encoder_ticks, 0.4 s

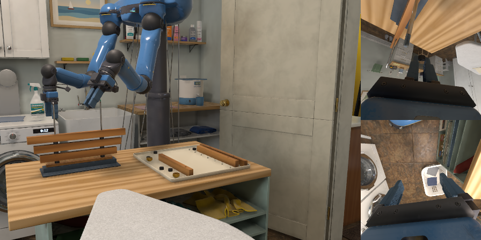R joints -22 28 77 0 -106 26, 562 -19 1002, 0 0 -100, 7 100 0, 94. L joints 34 23 96 13 -81 -18, 612 510 1109, 62 15 -77, -23 97 0, 16. Torso joints 815. Base. Camera 1192 1666 1245, -66 -73 -16, -74 67 0
1795,2370,2925,2048,848,2347,94,2430,2310,3140,2193,1125,1846,16,815,0,0,2048

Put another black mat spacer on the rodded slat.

1795,2370,2925,2049,848,2347,94,2287,2382,3083,2037,1152,2062,0,815,0,0,2048
